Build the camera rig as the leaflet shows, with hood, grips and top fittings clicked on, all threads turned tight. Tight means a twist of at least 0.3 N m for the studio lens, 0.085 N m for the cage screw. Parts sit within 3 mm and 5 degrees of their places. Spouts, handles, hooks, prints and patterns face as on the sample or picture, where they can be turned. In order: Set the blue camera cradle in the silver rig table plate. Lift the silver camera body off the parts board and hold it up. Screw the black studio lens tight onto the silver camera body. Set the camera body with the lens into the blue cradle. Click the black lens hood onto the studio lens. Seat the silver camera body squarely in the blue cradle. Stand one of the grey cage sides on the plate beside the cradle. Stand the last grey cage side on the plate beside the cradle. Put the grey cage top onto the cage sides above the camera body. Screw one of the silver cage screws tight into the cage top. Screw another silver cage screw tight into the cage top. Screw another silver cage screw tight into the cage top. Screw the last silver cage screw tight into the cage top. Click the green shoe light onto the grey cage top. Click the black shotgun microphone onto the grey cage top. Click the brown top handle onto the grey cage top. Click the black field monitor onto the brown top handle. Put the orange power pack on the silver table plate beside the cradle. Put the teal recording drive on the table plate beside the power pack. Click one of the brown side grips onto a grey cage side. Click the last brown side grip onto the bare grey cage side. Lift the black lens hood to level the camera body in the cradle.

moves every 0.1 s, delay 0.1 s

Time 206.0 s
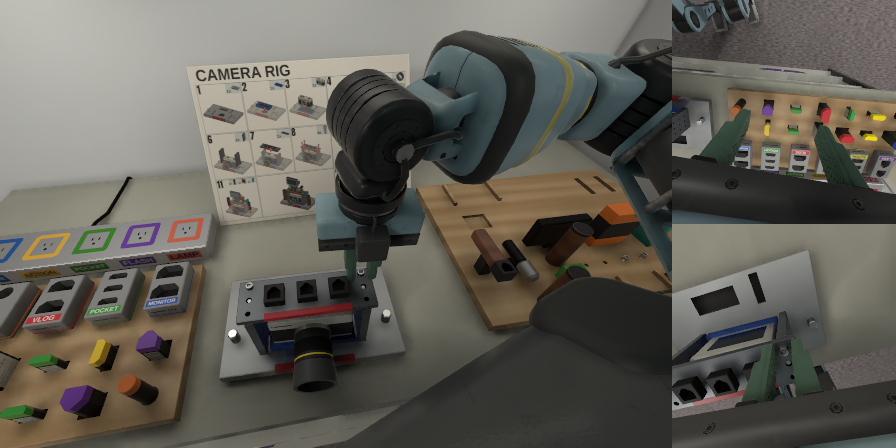C547 R511584307502600500598498521017e584532328 L414553254500600500400500497070e373517192 E473547

R500500500500439500500
R500500500500439500500e500505501
R500500500500440500500
R500500500500440500500e500502500
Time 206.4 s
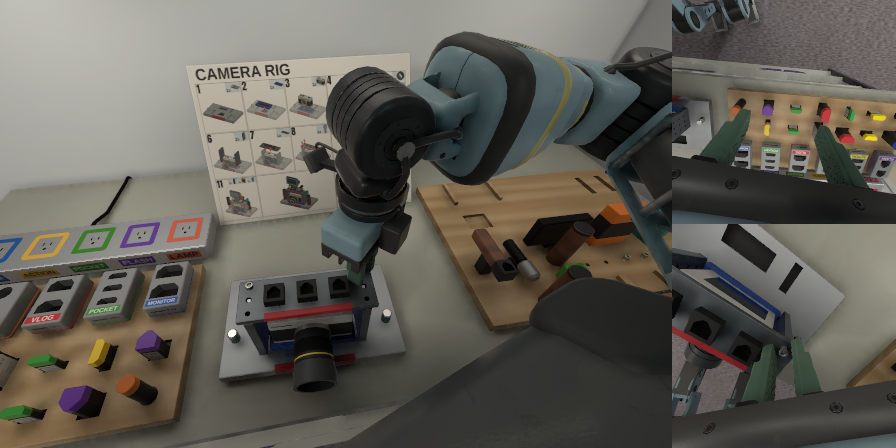C547 R511583307502600501545498589017e584534328 L414552254500600500400500497070e373516192 E473547

R500500500500440500500
R500501500499440500500
R500501500499440499500e498505501
R500499500500441500500
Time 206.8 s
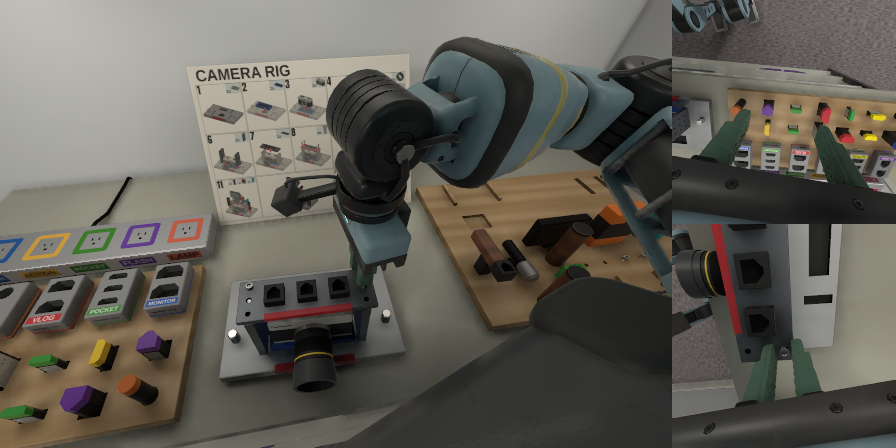C547 R511584307502600501469500595017e584537329 L414553255500600500400500497070e373517192 E473547

R500499500500440500500
R500500500500439500500e499502500
R500500500500440500500
R500500500499440500500
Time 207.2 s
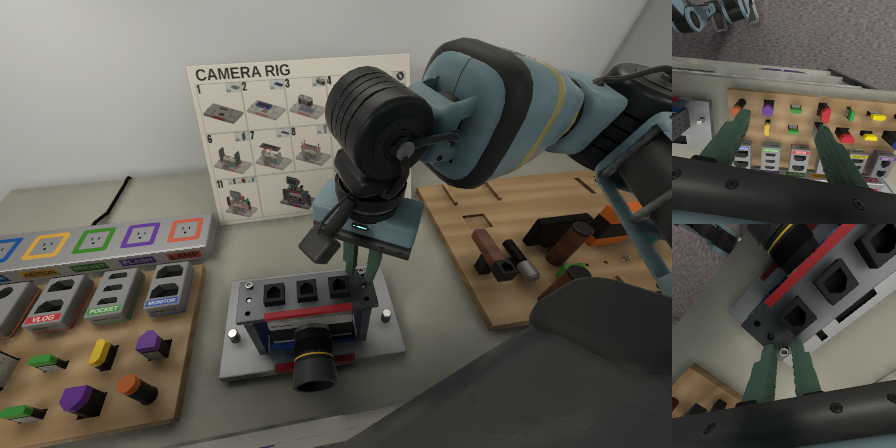C547 R511584307502600501403502525017e583538329 L414552255500600500400500497070e373517192 E473547

R501501500499440500500
R500500500500440500500e499501500
R500500500500442500500
R500499500500446500500
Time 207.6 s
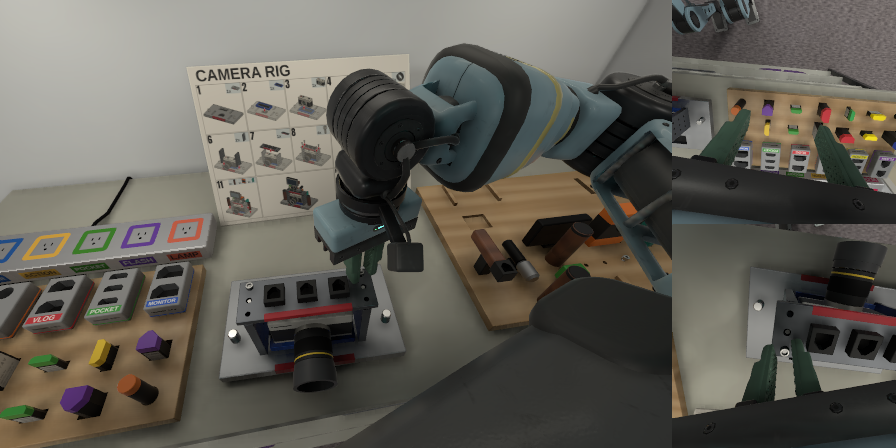C547 R511584307502600501420502441017e583540329 L414553255500600500400500497070e373517192 E473547

R500500500500453500500
R500500500500472500500
hold
hold
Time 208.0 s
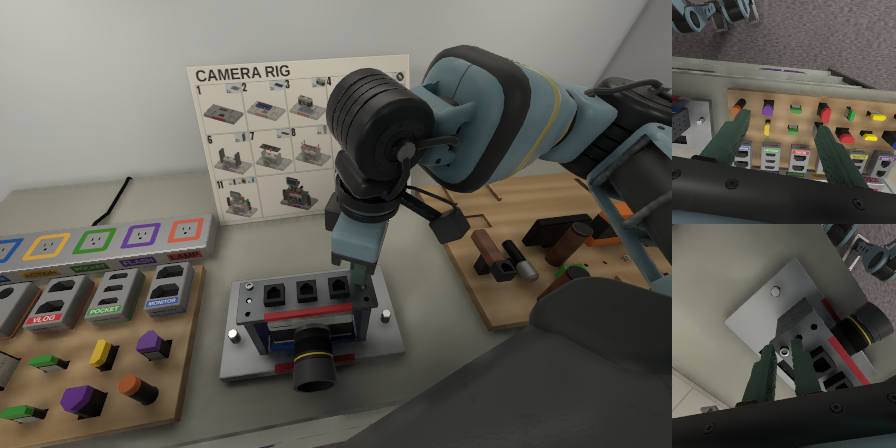C547 R511584307502600501472501404017e583542329 L414553255500600500400500497070e373517192 E473547

R500500500500500500500
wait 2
R500500500500519500483
R500500500500539500500e501495500
R500500500500552500500
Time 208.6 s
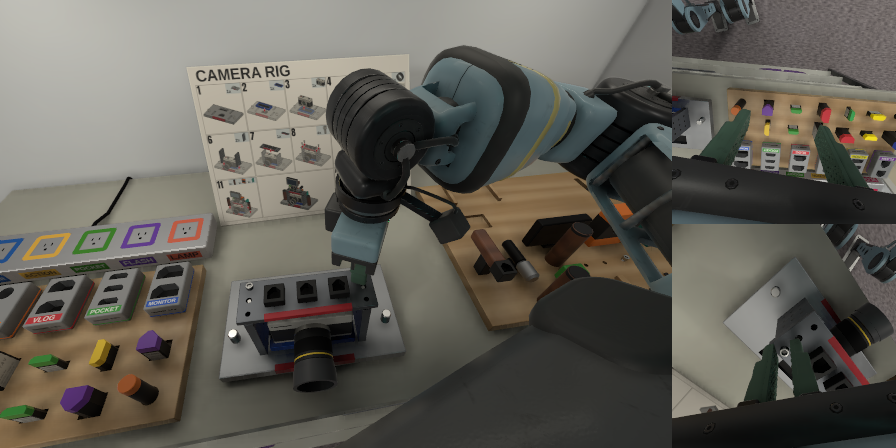C547 R511584307502600501463501407009e583542329 L414553255500600500400500497070e373517192 E473547

R500500500500557500500
R500500500500559500500e499495499
R500500500500560500500
R500500500501560500500
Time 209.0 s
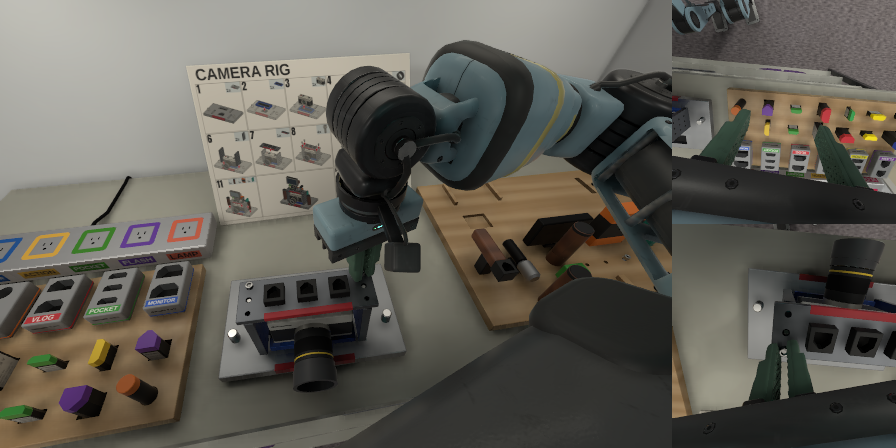C547 R511584307502600500407502463009e583539329 L414552254500600500400500497070e373517192 E473547

R500500500501560500500e501495500
R500500500500560500500
R500500500500560500500
R500500500500560500500e499494499
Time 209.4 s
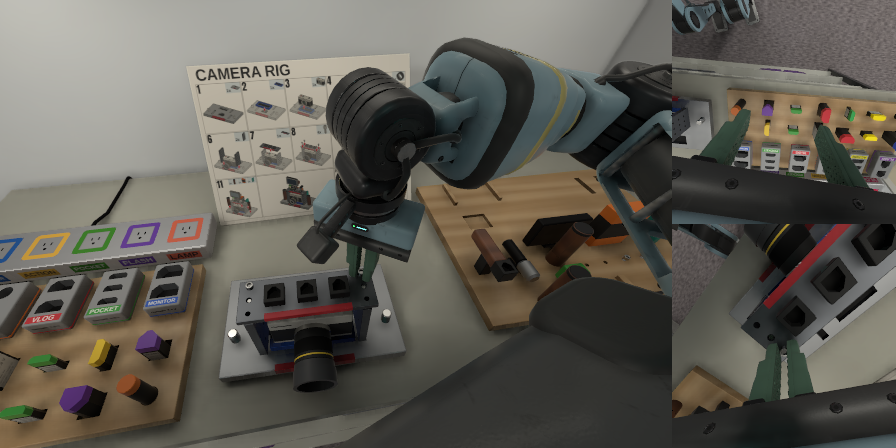C547 R511584307502600501413502549009e584537329 L414553254500600500400500497070e373517192 E473547

R500500500500560500500
R500500500500560500500
R500500500501560500500e501495500
R500500500501560500500
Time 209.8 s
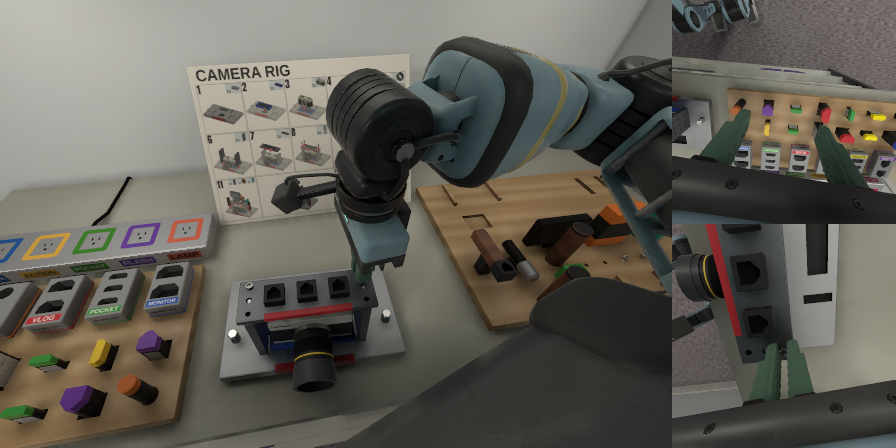C547 R511584307502600500483500599009e584536329 L414553255500600500400500497070e373517192 E473547

R500500499500560500500
R500500500500560500500e500494499
R500500500500560500500
R500500500500560500500
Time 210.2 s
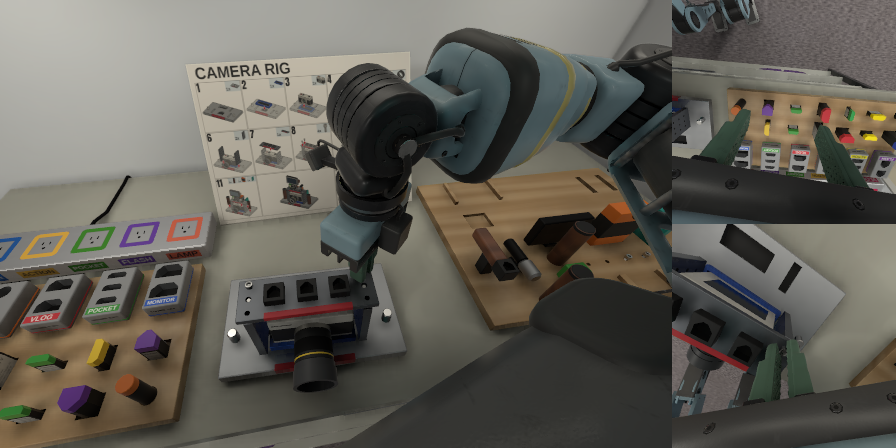C547 R511583307502600501566498575009e584533328 L414552254500600500400500497070e373516192 E473547

R500500499500561500500e500494500
R500500499500561500500
R500500499500558500500
R500500500500554500500e500495499
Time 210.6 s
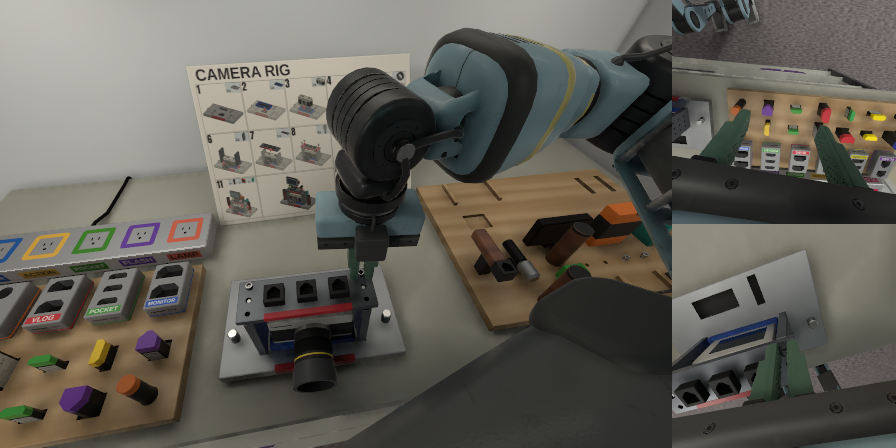C547 R511584307502600501600498495009e584531328 L414553254500600500400500497070e373517192 E473547

R500500500500543500500
R500500499500509500500
R500500499499473500510
R500500500499451500508e498503500
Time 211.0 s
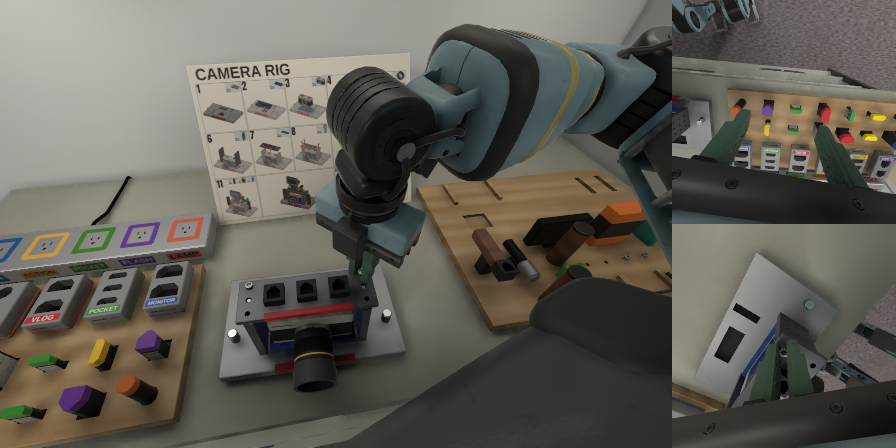C547 R511584307502600501584499445009e584530328 L414552254500600500400500497070e373517192 E473547

R500500501500443500500
R500500500500440500500
R500500500500440500500e500506501
R500500500500441500500
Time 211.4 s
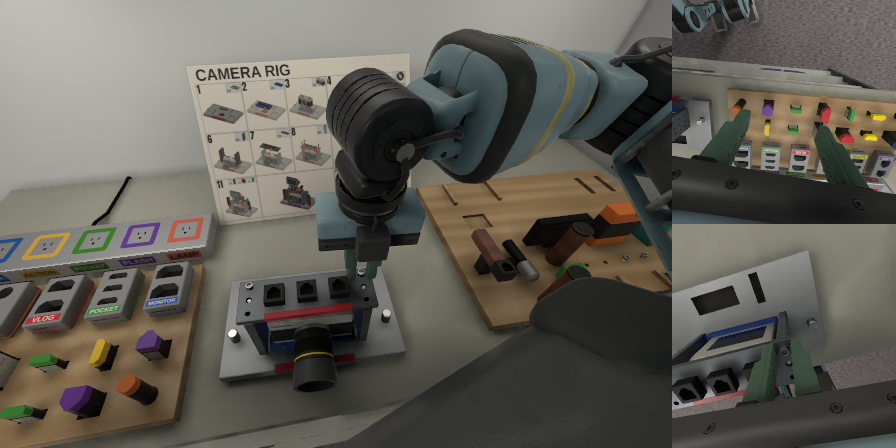C547 R511584307502600501598498522017e584532328 L414552254500600500400500497070e373517192 E473547

R500500500500440500500e498502500
R500500500500439500500
R500500501500440500500
R500500500500440500500
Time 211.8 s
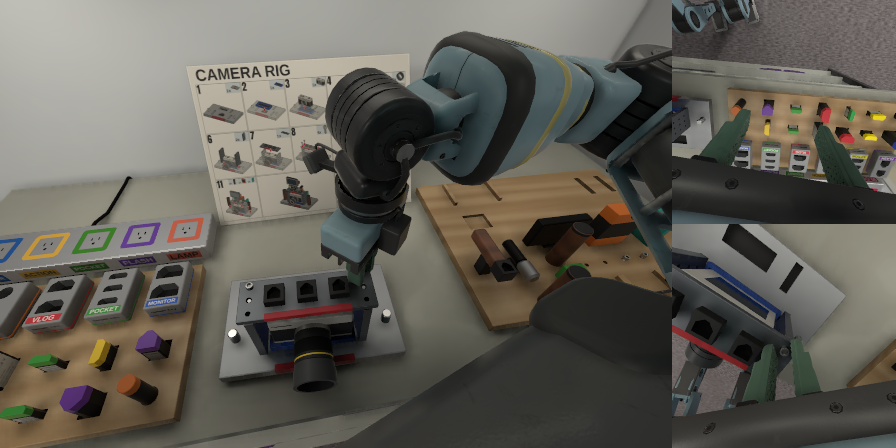C547 R511584307502600501555498584017e584534328 L414552255500600500400500497070e373517192 E473547

R500500500499440500500e498503500
R500500500500440500500
R500500500500440500500
R500500500500440500500e498503500
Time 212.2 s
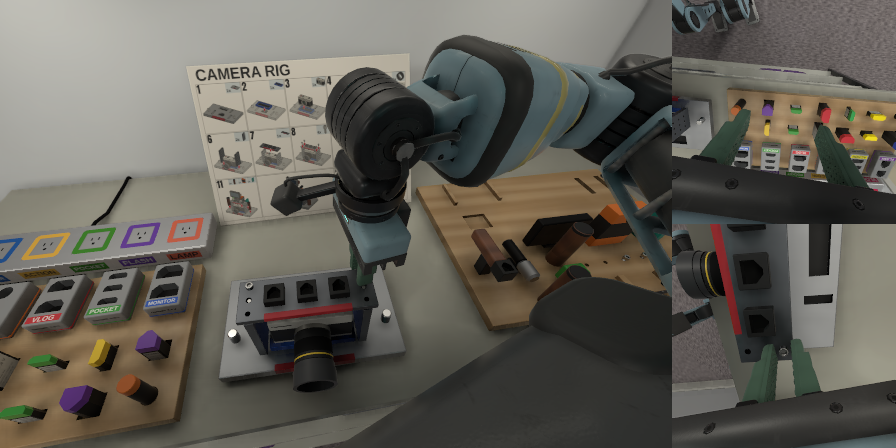C547 R511584307502600501459500591017e584536329 L414553254500600500400500497070e373517192 E473547

R500500500500440500500
R500500500500440500500
R501500500499440499500e498502500
R500500500499440499500
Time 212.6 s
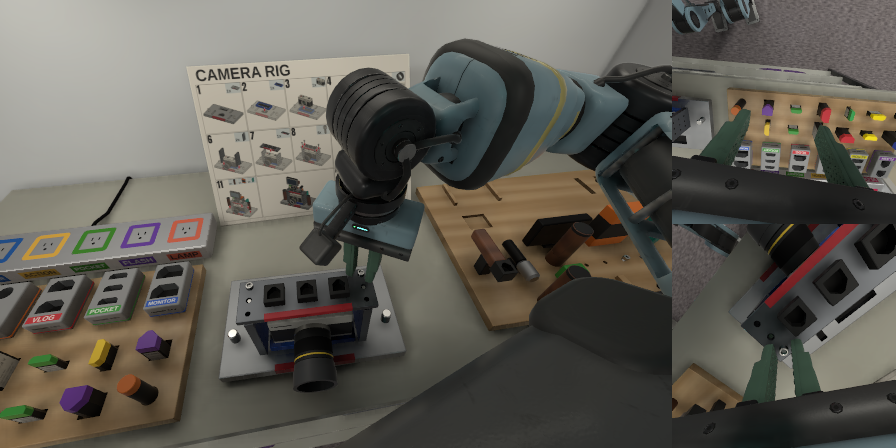C547 R511584307502600501407502536017e583538329 L414553255500600500400500497070e373517192 E473547

R500500500500440500500
R500501500500440500500
R500500500500441500500e499501500
R500500500499446500500
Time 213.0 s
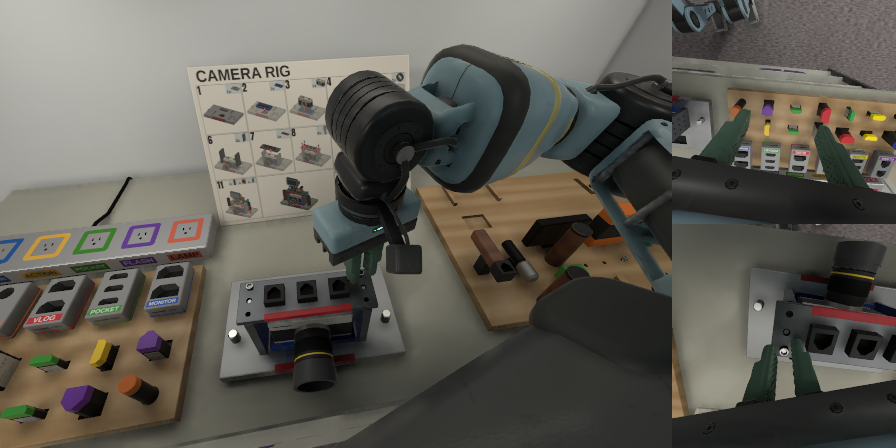C547 R511584307503600501419503441017e583541329 L414553255500600500400500497070e373517192 E473547

R500499500499454500500
R500500500500472500500
R500500500
hold
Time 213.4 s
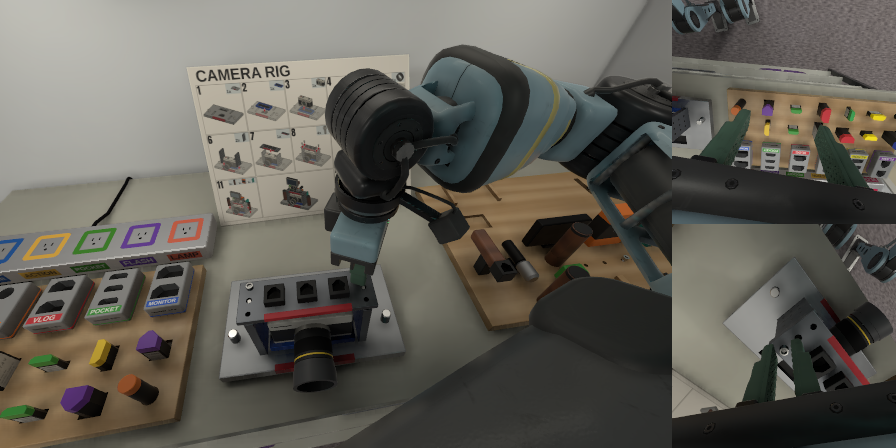C547 R511584307502600500469501405017e583541329 L414553255500600500400500497070e373517192 E473547

R500500500500500500500
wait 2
R500500500500519500483
R500500500500540500500
R500500500500552500500e501495500
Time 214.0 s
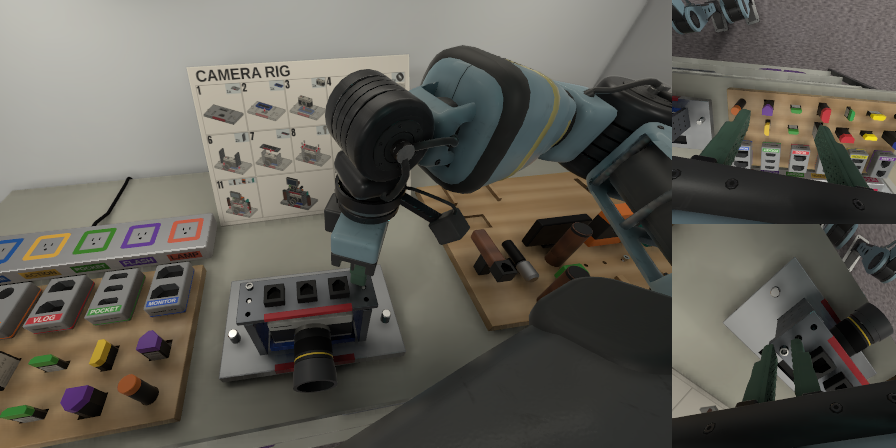C547 R511584307502600501463502407013e583541329 L414553255500600500400500497070e373517192 E473547

R500500500500556500500
R500500500500559500500
R500500500501560500500e502495500
R500500500501560500500
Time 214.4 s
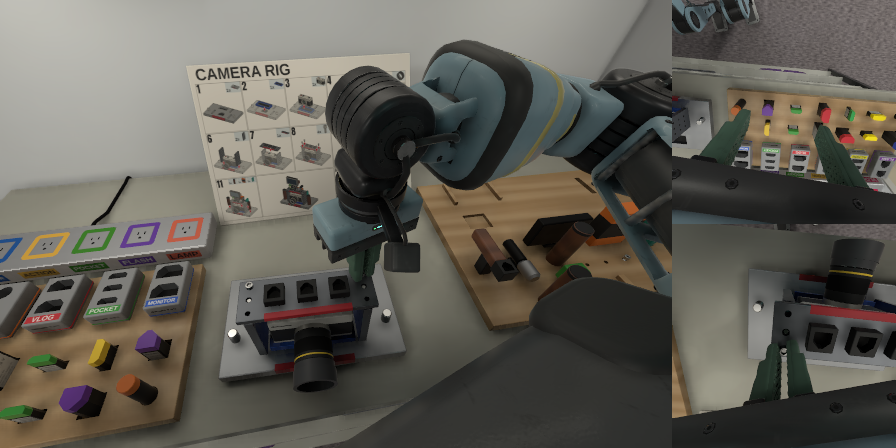C547 R511584307502600500407502463008e583539329 L414552254500600500400500497070e373517192 E473547

R500500500500560500500
R500500500500560500500e500494499
R500500500501559500500
R500500500501560500500
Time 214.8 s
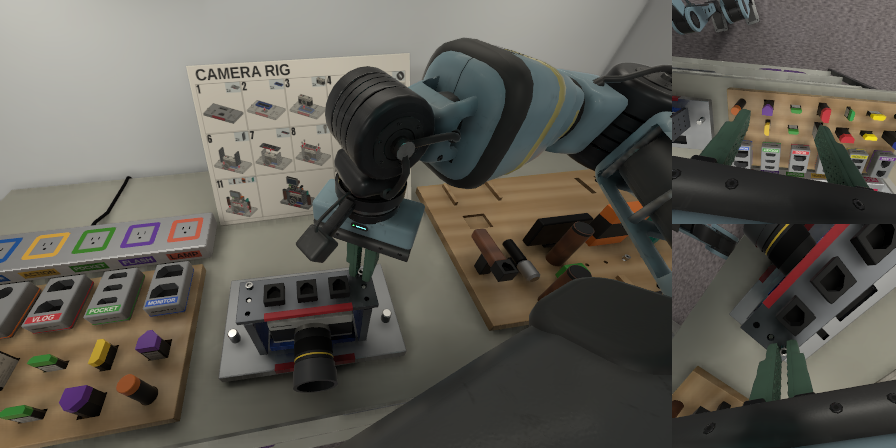C547 R511584307503600500408502540008e583537329 L414552254500600500400500497070e373516192 E473547

R500500500500561500500e502497500
R500500500500560500500
R500500500501560500500e502494500
R500500500501560500500
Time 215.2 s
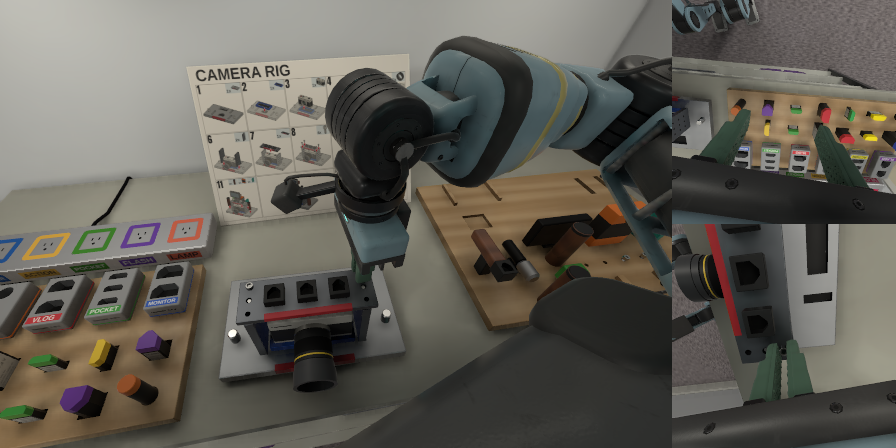C547 R511584307503600500484500599008e584536329 L414553254500600500400500497070e373517192 E473547

R500500499500559500500
R500500500500560500500e501494499
R500500500500560500500
R500500500501559500500
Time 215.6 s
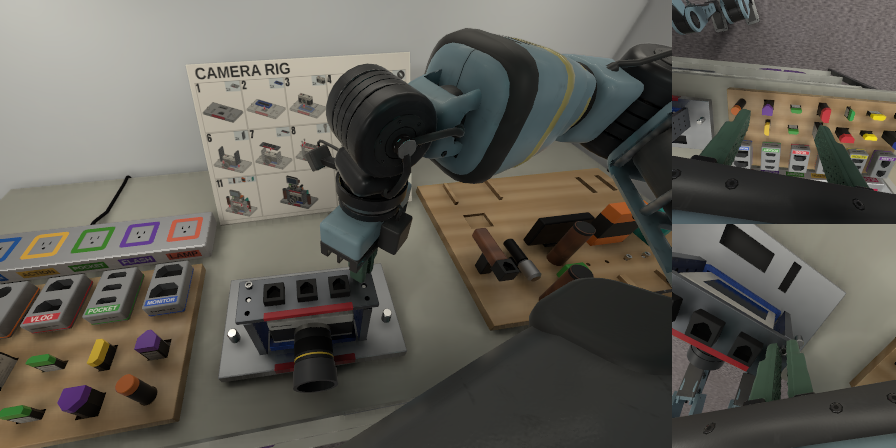C547 R511583307502600500558498582008e584533328 L414552254500600500400500497070e373516192 E473547

R500500499500560500500
R500500499500560500500e500494500
R500501500500559500500
R500500500500555500500
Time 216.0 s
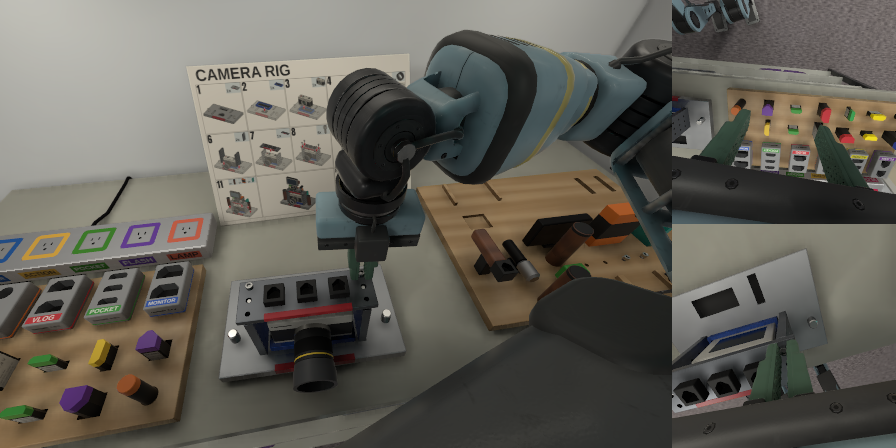C547 R511584307502600501600498496008e584532328 L414553255500600500400500497070e373517192 E473547

R500500500500544500500e500495499
R500500500500513500500
R500500499500480500510
R500500499500458500509
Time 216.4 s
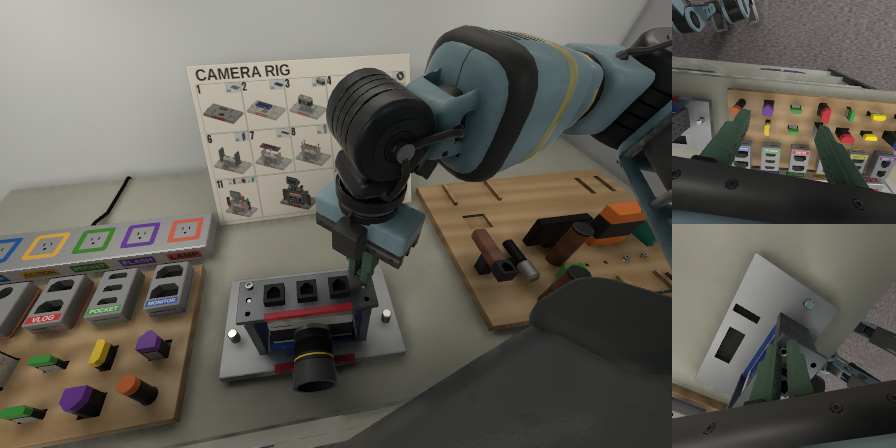C547 R511584307502600501583499444008e584530328 L414553254500600500400500497070e373517192 E473547

R500500500500447499500e499503501
R500500501500442499500
R500500500499441500500
R500501500499441500500e502505501
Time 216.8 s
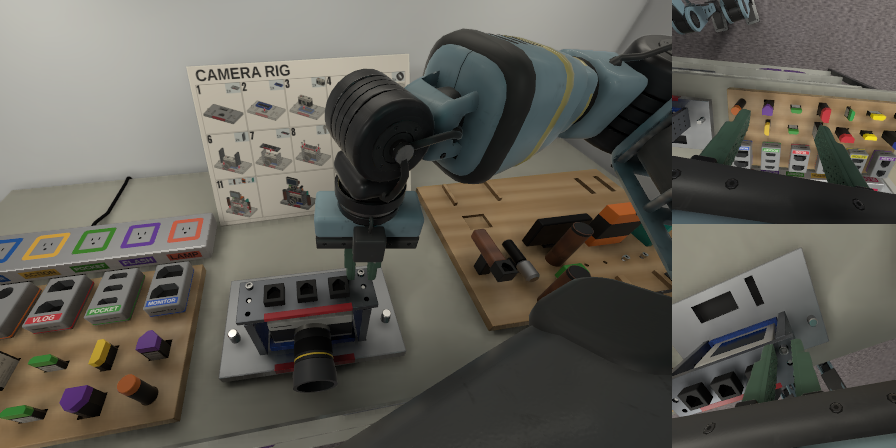C547 R511584307503600501599497512017e584532328 L414553255500600500400500497070e373517192 E473547

R500500500500441500500
R500499500500440500500
R500500500500441500500e499502500
R500501500500441500500
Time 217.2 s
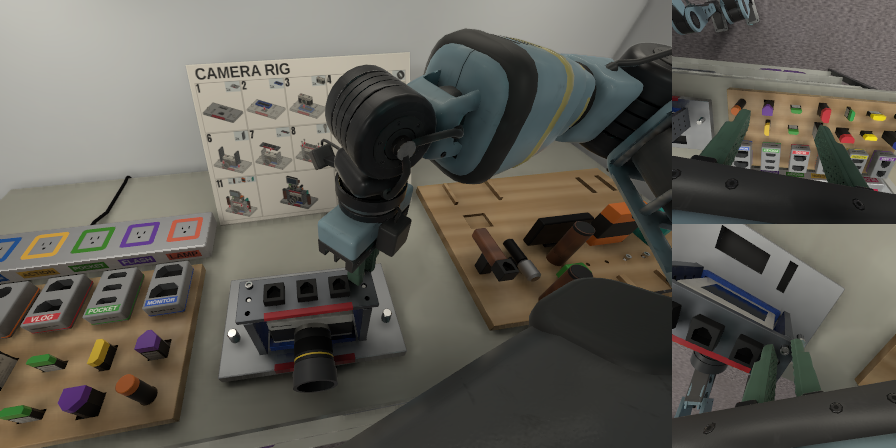C547 R511583307503600501554498584017e584534328 L414552254500600500400500497070e373516192 E473547

R500500500500441500500
R500500500499440500500
R500500500499441500500e499503500
R500500500500441500500
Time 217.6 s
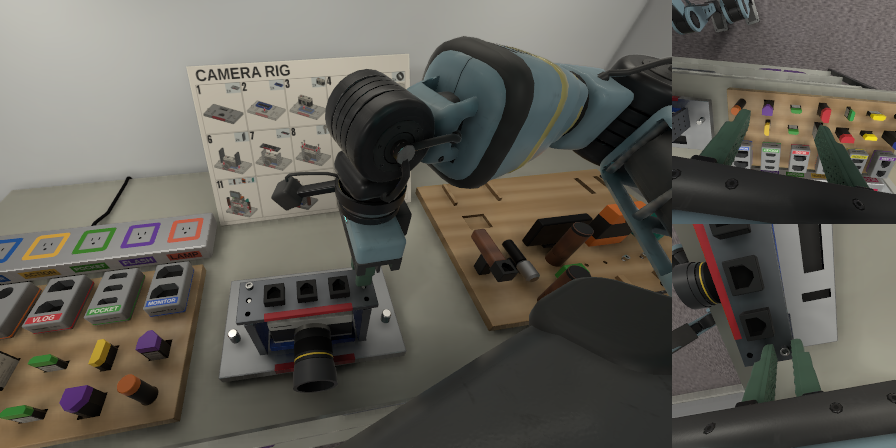C547 R511584307502600501470500595017e584536329 L414553255500600500400500497070e373517192 E473547

R500500500500442500500
R501500500500450500500
R500500501500462500500e500501500
R500500500500479500500
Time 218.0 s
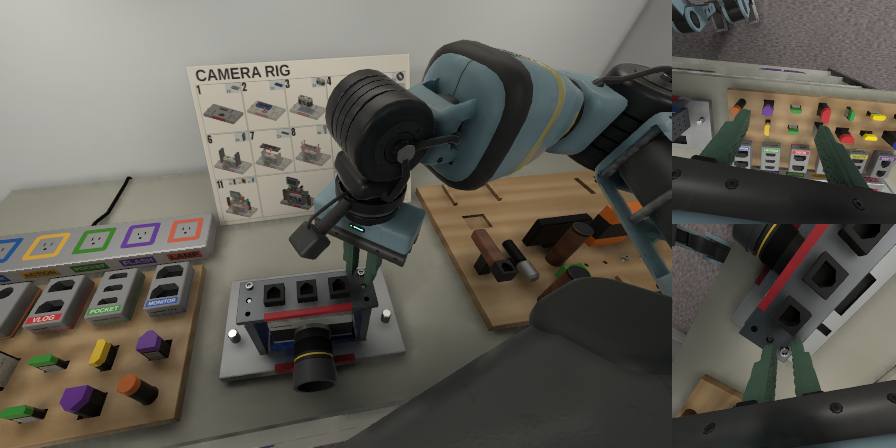C547 R511584307502600501410502543017e583538329 L414553255500600500400500497070e373517192 E473547

hold
R500500500500499500500
hold
R500500500500503500483
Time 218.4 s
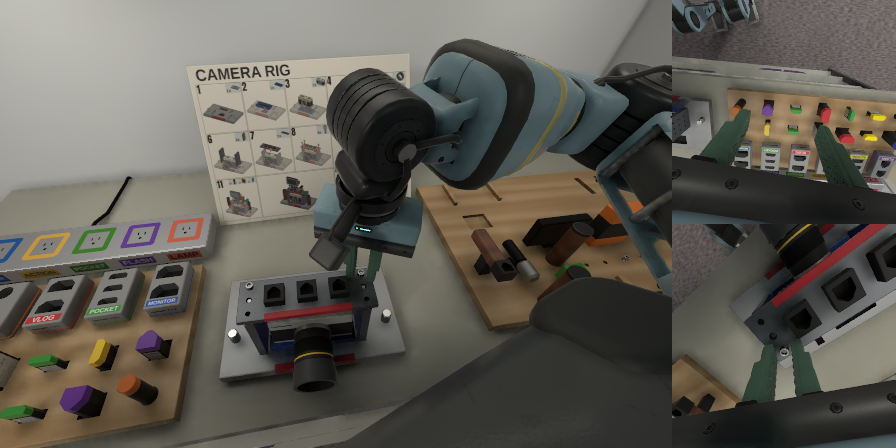C547 R511584307502600501403502525017e584538329 L414553254500600500400500497070e373517192 E473547

R500500500500517500500
R501500500500533500500
R501500500500547500500
R500500500500556500500e500493499
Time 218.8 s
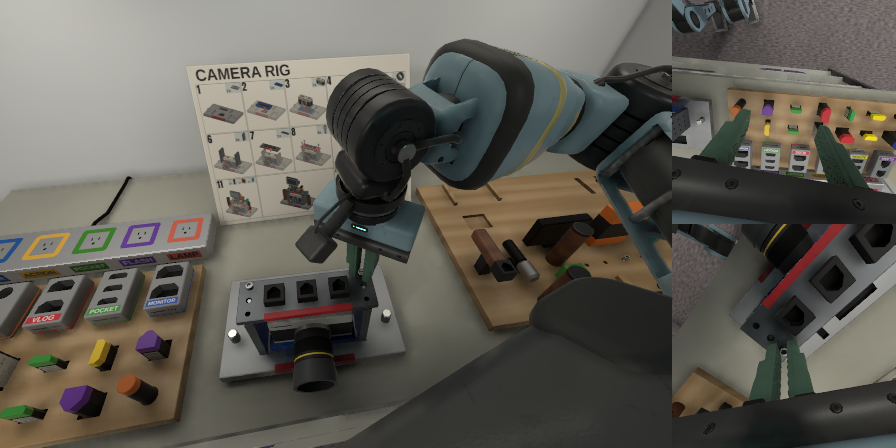C547 R511584307502600501412502548009e584538329 L414553254500600500400500497070e373517192 E473547

R500500500500559500500
R500500500500559500500
R500500500500560500500e501496500
R500500499500560500500
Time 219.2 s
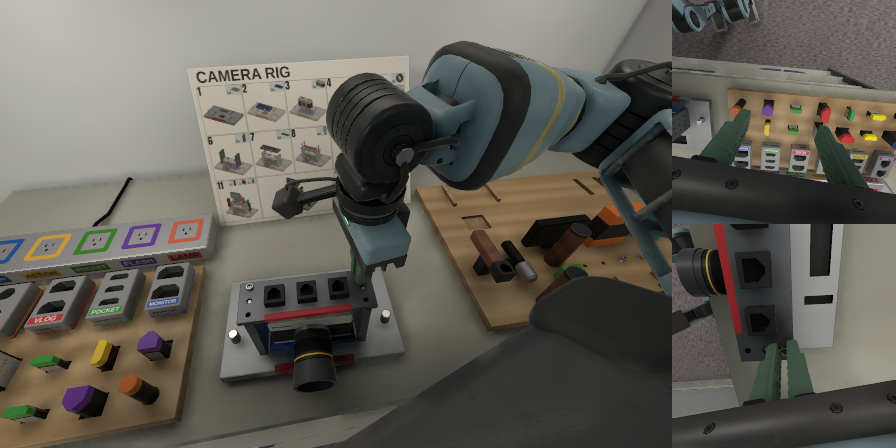C547 R511585307502600501467500595009e584537329 L414553255500600500400500497070e373517192 E473547

R500500499500560500500
R500500500501558500500e499493499
R500500500500490500500
hold
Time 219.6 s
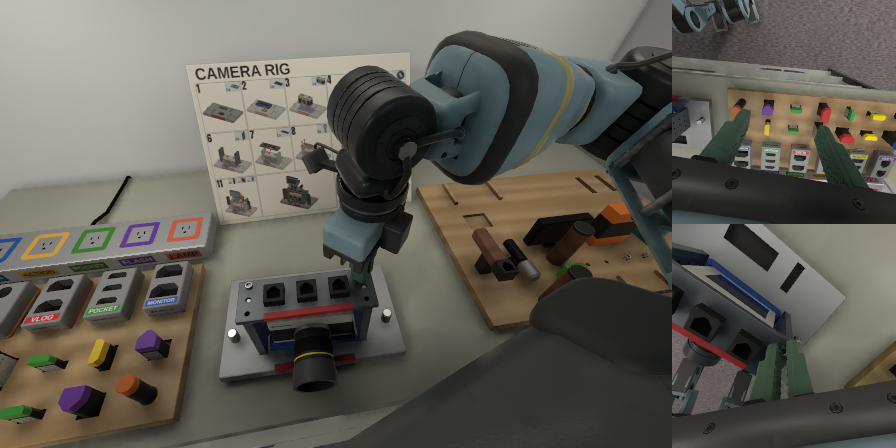C547 R511584307502600501561498580008e584534328 L414552254500600500400500497070e373517192 E473547

hold
hold
hold
R500500499500513500500
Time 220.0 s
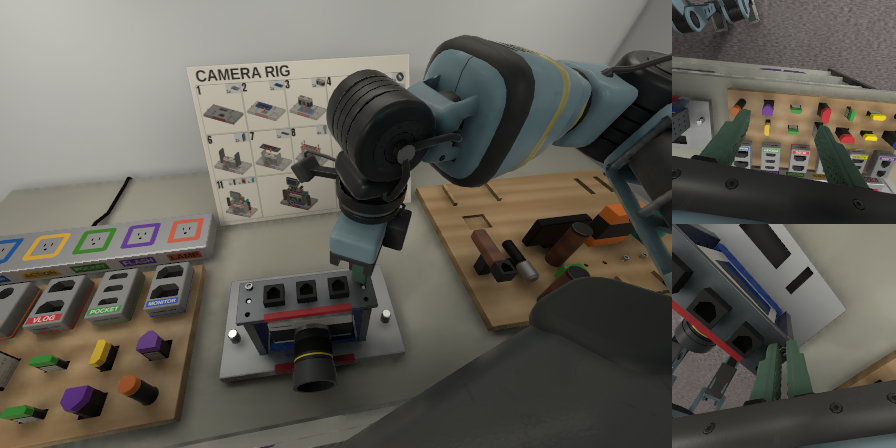C547 R511584307502600501535498594008e584535328 L414553255500600500400500497070e373517192 E473547

R499501499499526500500
R499501499499538500500
R499501499500547500500
R499501499500550500500e501495500
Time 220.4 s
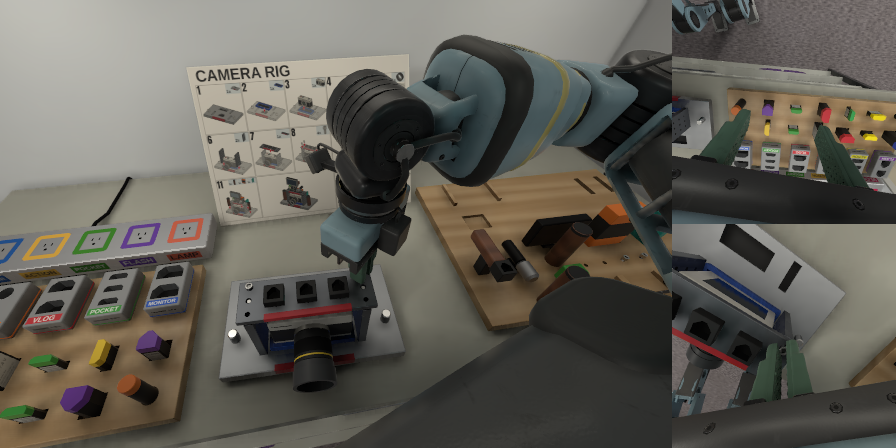C547 R511584307502600500564498577008e584535328 L414553255500600500400500497070e373517192 E473547

R499501499500550500500
R499501500500544500500
R499501500500534500500
R499501500500520500500
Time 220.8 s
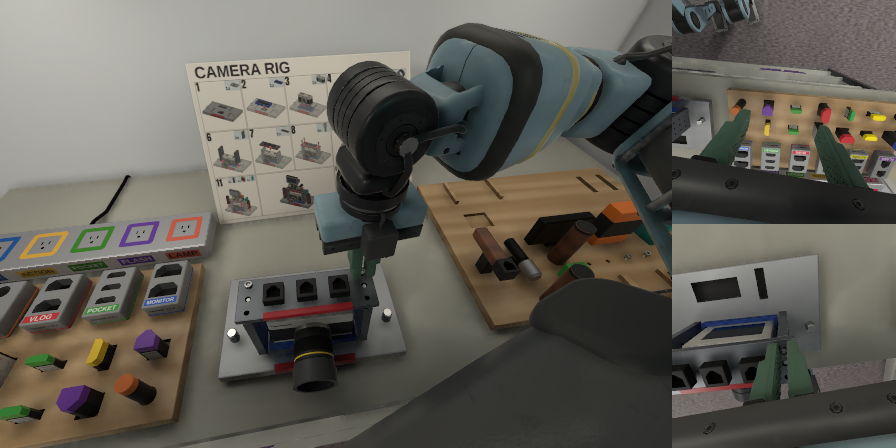C547 R511583307502600500598498519009e584531328 L414551254500600500400500497070e373516192 E473547

hold
hold
hold
R499501500500510500500
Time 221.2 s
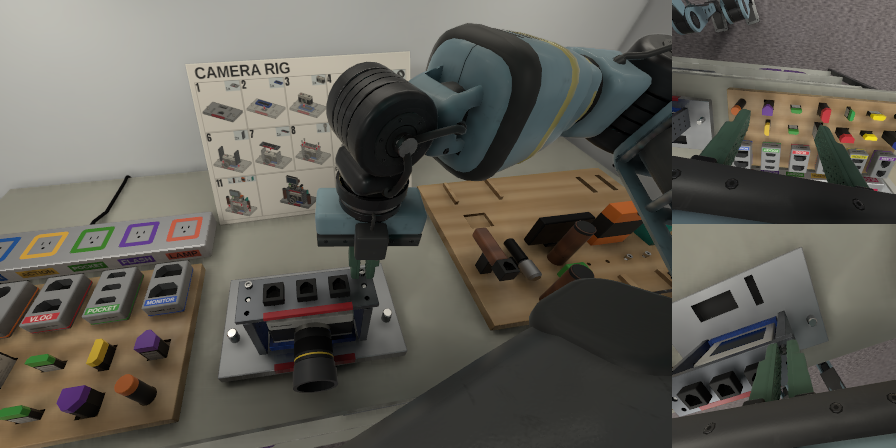C547 R511583307502600501600498502009e584531328 L414551254500600500400500497070e373516192 E473547

R499501500500518500500
R499501500500514500500
hold
hold
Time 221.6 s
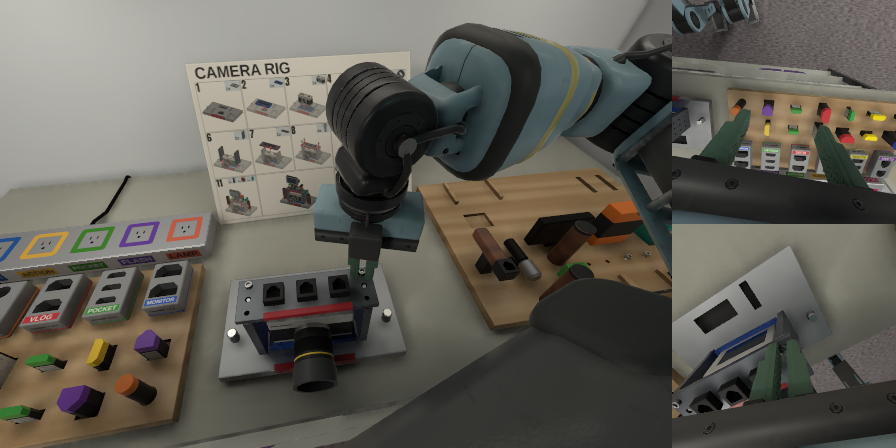C547 R511583307503600500599497485008e584531328 L414551254500600500400500497070e373516192 E473547

R499501500500510501500e502496499
R499501500500518501500
R499501500500513500500
hold
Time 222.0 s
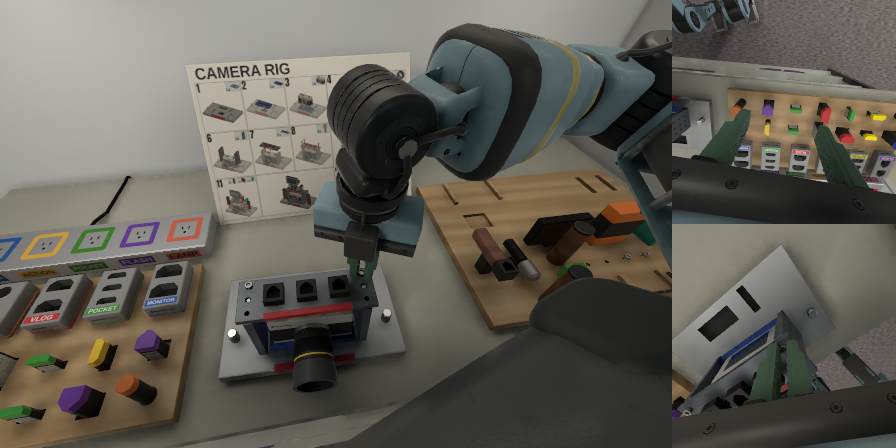C547 R511583307502600500597498474008e584530328 L414552254500600500400500497070e373516192 E473547

hold
R500500500500500500500
hold
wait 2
R500500500500499500510
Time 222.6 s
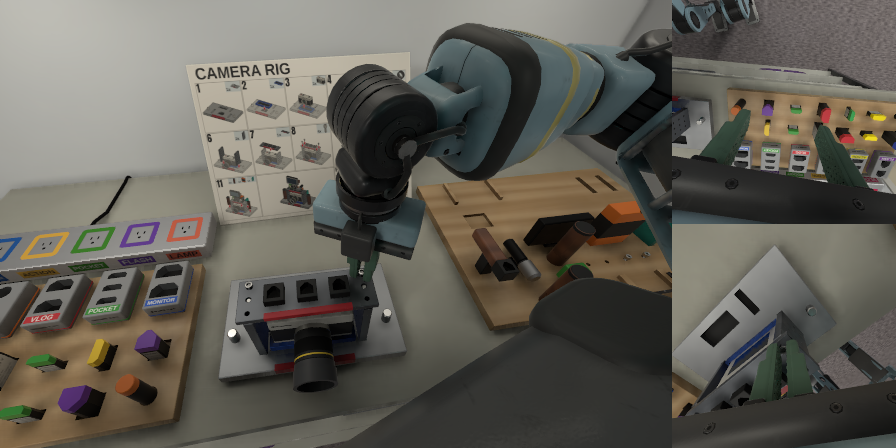C547 R511583307502600500594498466008e584530328 L414552254500600500400500497070e373516192 E473547

R500500500500499500509
R500499500
R500490500
R501479500500501500500
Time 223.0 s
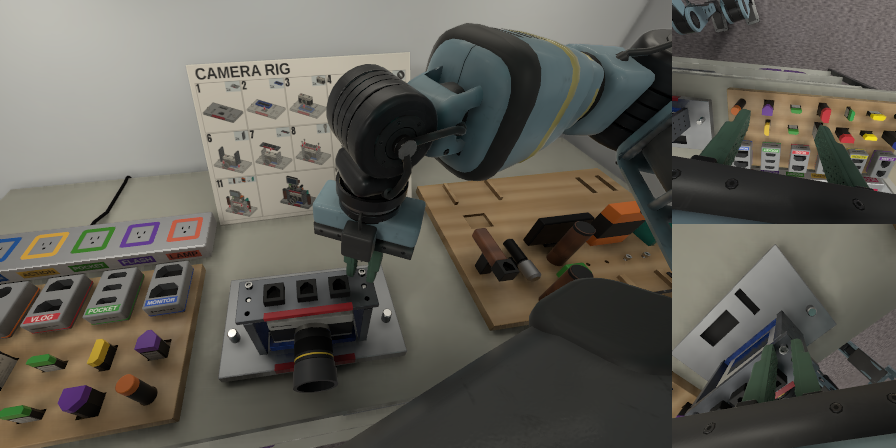C547 R511583307502600500594498467017e584530328 L414552254500600500400500497070e373516192 E473547

R511472500500507500500
R526470500500515500500
R541477500500523500500
R551489500500529499515
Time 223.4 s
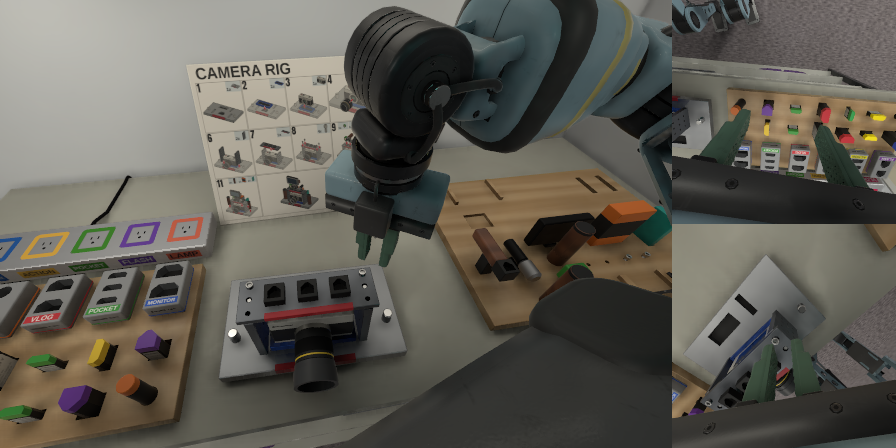C547 R516572307502600500590498457017e590526325 L414552254500600500400500497070e373516192 E473547

R555496501499532499500
R556497501499533499500e557509466
R556497502500533499500
R556499504500533499500
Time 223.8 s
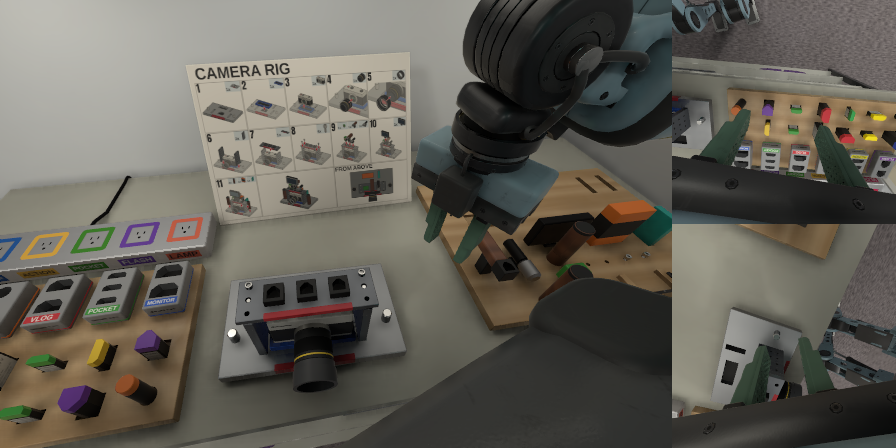C547 R539569307502600499562498421032e613528314 L414552254500600500400500497070e373516192 E473547

R557500506500533499500
R557500508500533499500
R556501509500532499500
R557502511500533499500
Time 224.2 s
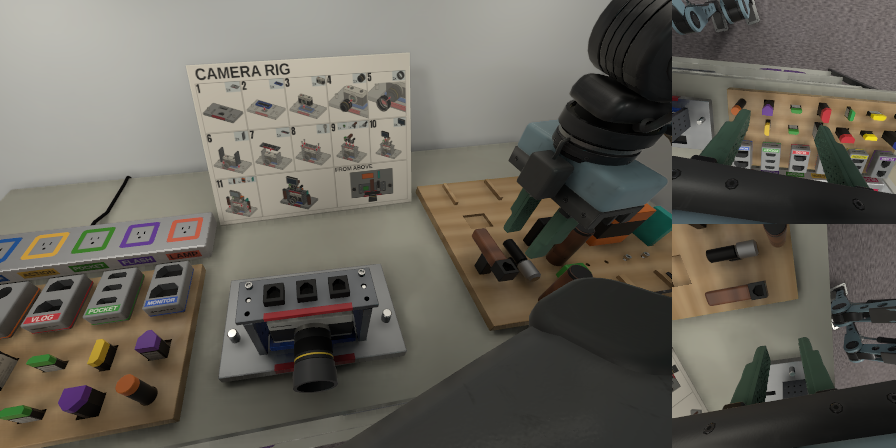C547 R563568309502600498517498402032e634537294 L414552254500600500400500497070e373517192 E473547

R557503513500533499500
R557504514500533499500e518510456
R557505516500532499500e514497456 Le500500500
R558505518501533499500e510485458
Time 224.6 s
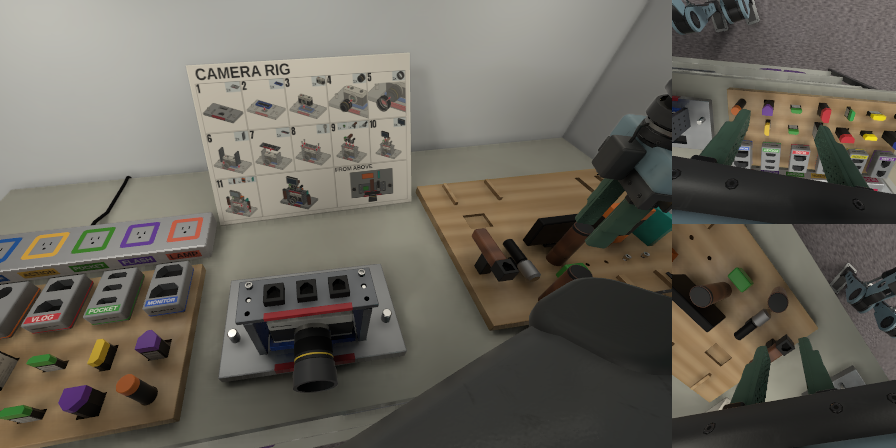C547 R584569314501600497475498403032e644544274 L414552254500600500400500497070e373516192 E473547

R557506519501532498500e507476463
R556506521501532499500e503470471
R547506519501527499500e499469483
R535506516501520499500e497466488
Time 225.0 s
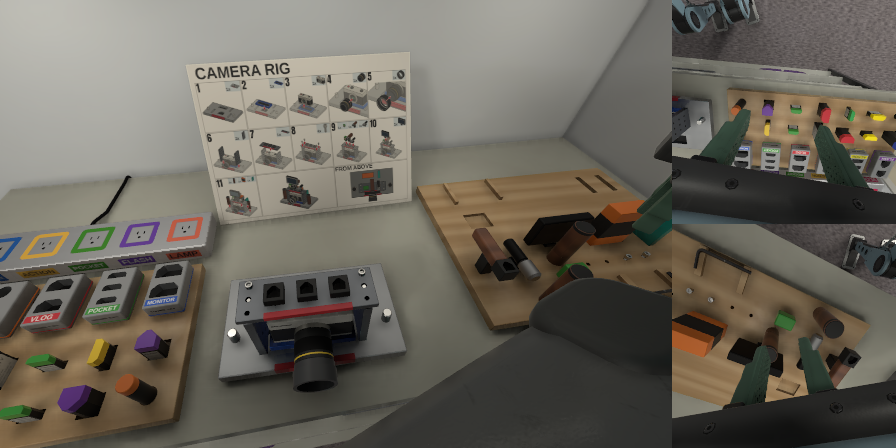C547 R611572322501600497428498431032e647535258 L414552254500600500400500497070e373516192 E473547

R528506514501516499500e493459494
R526506513500515499500e490456498
R528512515500516500500e486455504
R531521517501518500500e483457512
